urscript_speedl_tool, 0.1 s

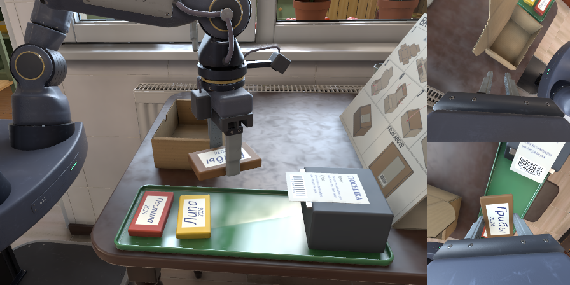R 8 295 488, 0 100 0, 34 0 -94, 63. L -34 221 907, 3 90 -43, -93 -14 -35, 27. Base. Camera 410, -1 48 88, 100 3 0

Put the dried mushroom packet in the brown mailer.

speedl(in_tool([-0.095, -0.102, -0.010, -0.03, 0.01, -0.70]), a=5) # right
rq_move(125) # right
speedl(in_tool([0.000, 0.000, 0.000, 0.00, 0.00, 0.00]), a=5) # left
rq_move(193) # left
set_base([0.000, 0.000, 0.00])
